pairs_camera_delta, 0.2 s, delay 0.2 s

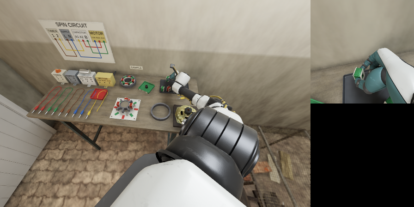R 108 -204 941, -57 16 80, 54 -67 51, 10, tips 15 29 124, 15 65 125, 7 44 69, -10 40 62, -21 39 56. Base. Head -49 52. Camera 685, 0 -61 -79

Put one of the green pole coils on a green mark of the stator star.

position x=-73 y=+36 z=-52 rotation rx=+0.0 ry=-12.1 rz=-15.6 grip=-10 thumb thumb_x=+1 thumb_y=+12 thumb_z=-4 index index_x=+2 index_y=-13 index_z=-4 middle middle_x=+0 middle_y=+0 middle_z=-4 ring ring_x=+0 ring_y=+0 ring_z=-3 little little_x=+0 little_y=+0 little_z=-2 | base forward=+0 left=+0 turn_left=+0.0
